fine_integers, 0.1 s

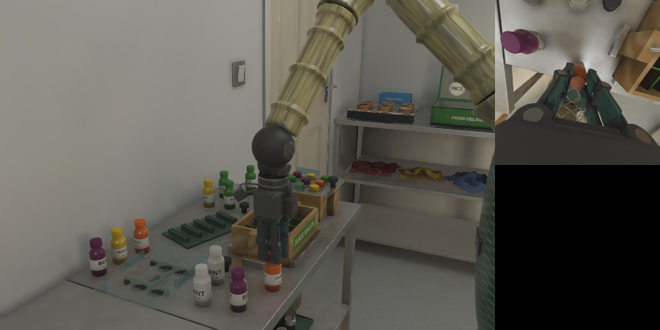R 585 -49 912, 0 0 -100, -14 -99 0, 23. Base. Camera 316 844 1399, 33 -90 -30, -94 -34 -1
58457,-4935,91186,-31322,2204,5,2328,0,0,0

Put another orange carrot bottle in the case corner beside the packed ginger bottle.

58466,-4946,91780,-31316,2216,-7,1924,-5,1,1
